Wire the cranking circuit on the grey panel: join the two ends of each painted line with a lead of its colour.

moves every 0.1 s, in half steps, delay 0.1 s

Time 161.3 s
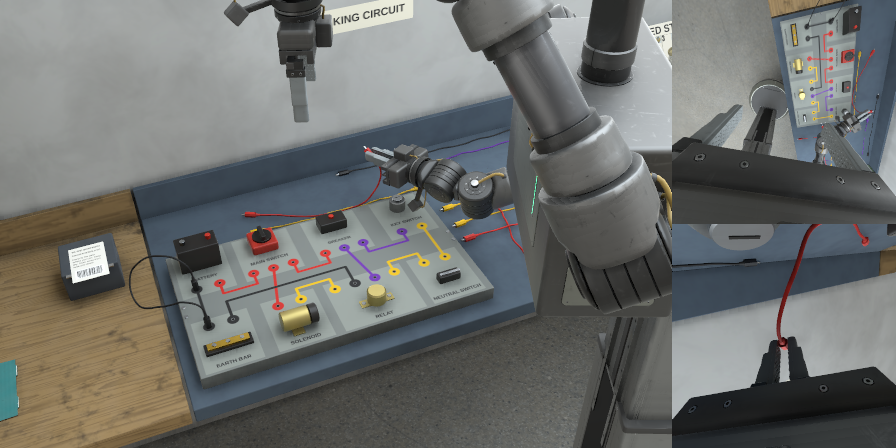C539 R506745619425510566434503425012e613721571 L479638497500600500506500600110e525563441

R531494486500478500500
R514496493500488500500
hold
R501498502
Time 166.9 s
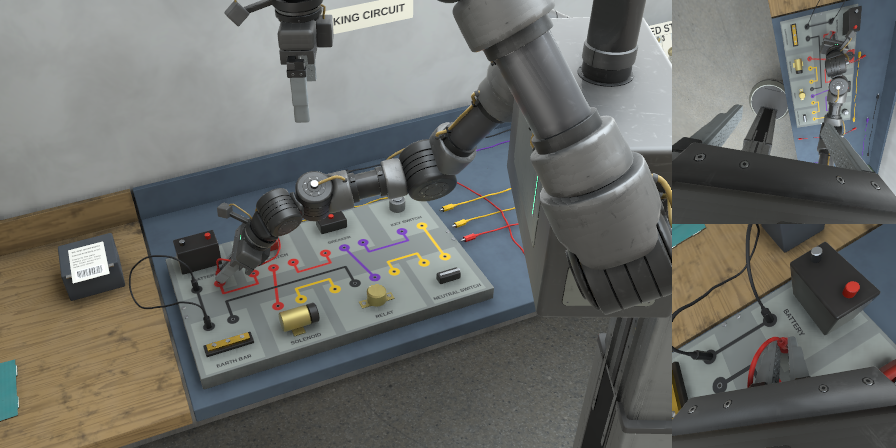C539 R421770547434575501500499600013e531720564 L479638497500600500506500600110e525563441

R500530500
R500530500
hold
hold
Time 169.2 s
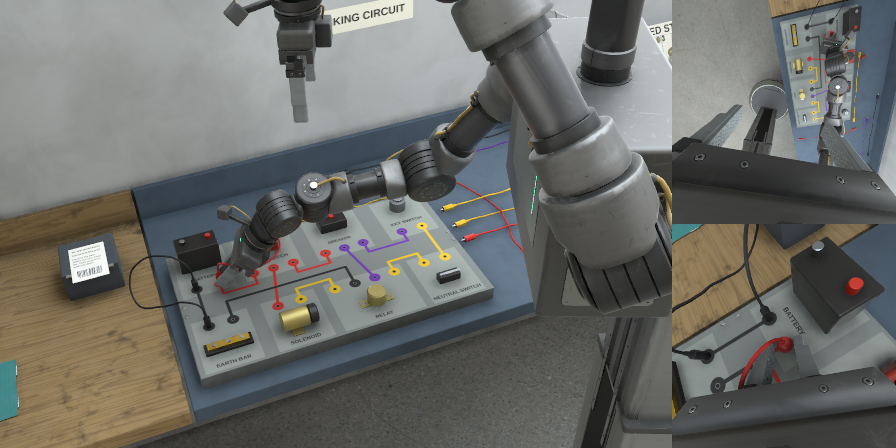C539 R421771547435576501500499600028e531720563 L479638497500600500506500600110e525563441

R513476505
R528452512503498501500
R544426525508494502500
R551416538521492502500
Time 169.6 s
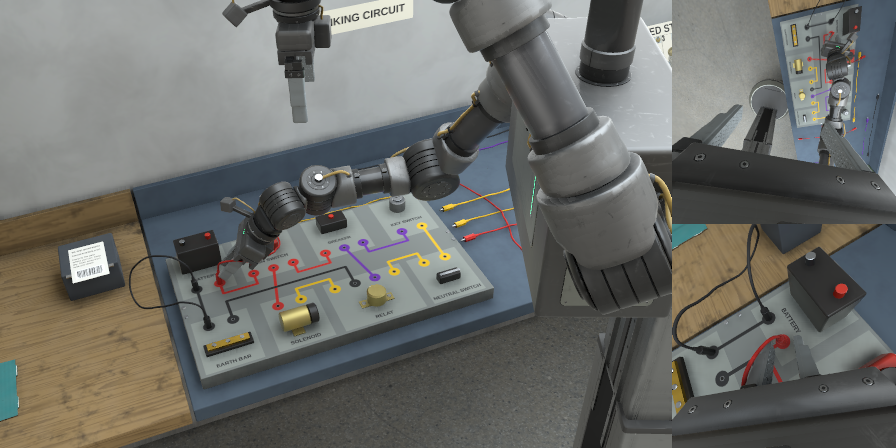C539 R424765548435576501500498600028e534720565 L478638497500600500506500600110e525563441

R543424548541488506500
R531442544556488507500
R521462541561490507500
R516474537557492502500
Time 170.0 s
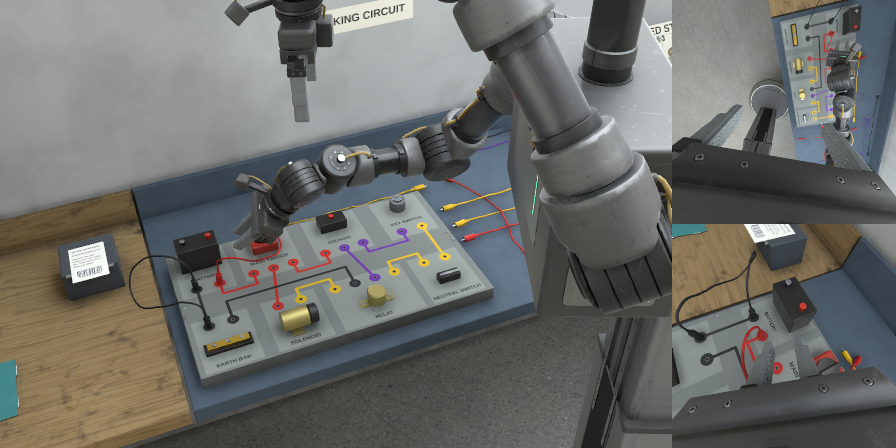C539 R433751557431570520493466594028e539715582 L479638497500600500506500600110e525563441

R513482540554494497500
R511484544555496488500
R511486548557496477500
R511488551557496466500
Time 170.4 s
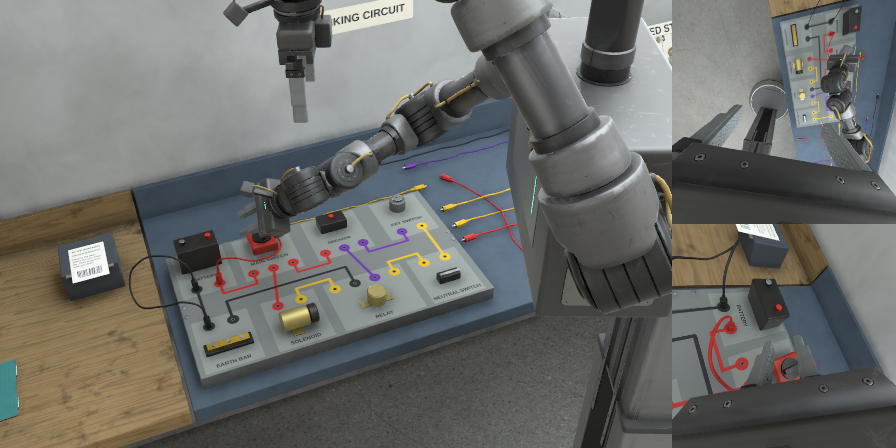C539 R435748566435563542486435575028e530702592 L478638497500600500506500600110e525563441

R509494552550494456500
R508498553540490448500
R506502551527484440500
R506506551519478436500
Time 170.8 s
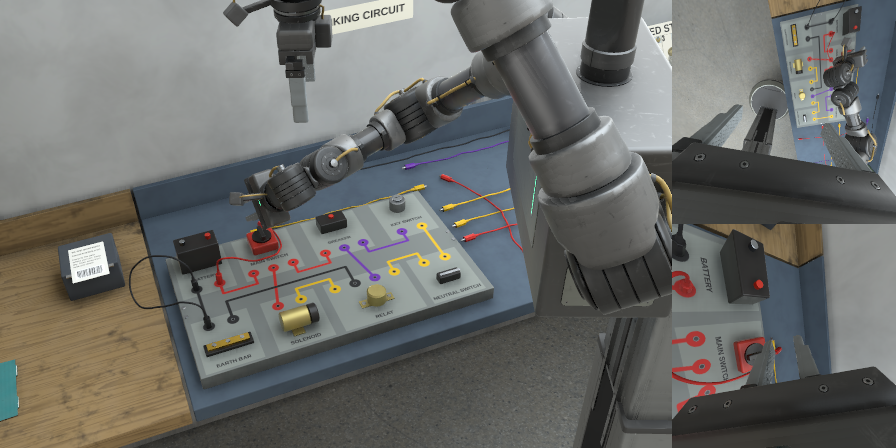C539 R436747575450566556463425555028e527702589 L478638497500600500506500600110e525563441

R508508550508470434500
R510512549500464437500
R509516548493458437500
R509518548488452438500
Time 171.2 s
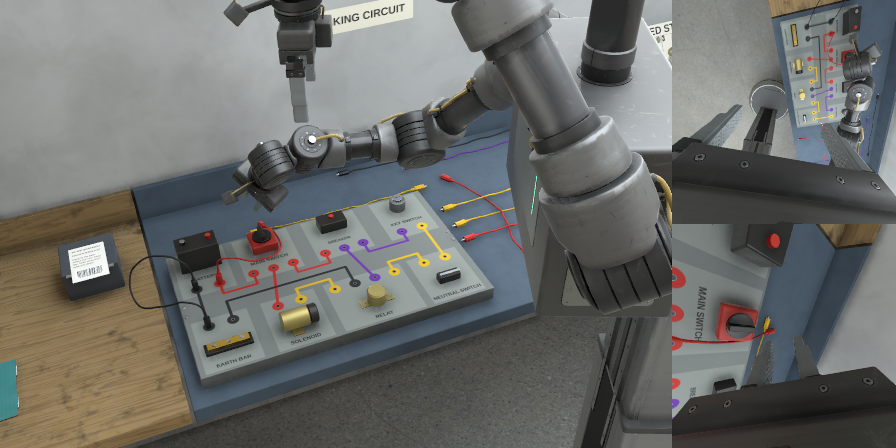C539 R438749585473583549421451538028e527711576 L478638497500600500506500600110e525563441

R507522546482446442500
R508528543478438447500
R507536541476430455500
R505544538475426464500
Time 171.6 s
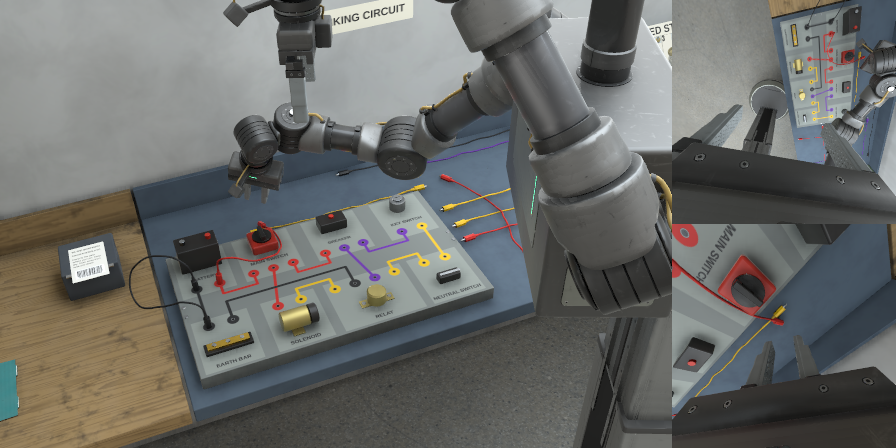C539 R439754593488594532402484511028e521710570 L478638497500600500506500600110e525563441

R501556536477430474500
R496560529483442483500
R494558519490464490500
R492544510497484495500
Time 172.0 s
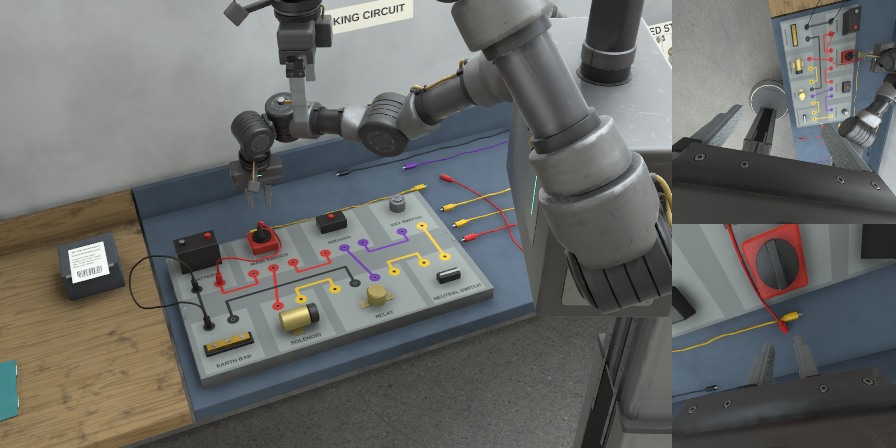C539 R439766599495599514405500468028e512697577 L478638497500600500506500600110e525563441

R492526503500496500500
R496512501
hold
hold
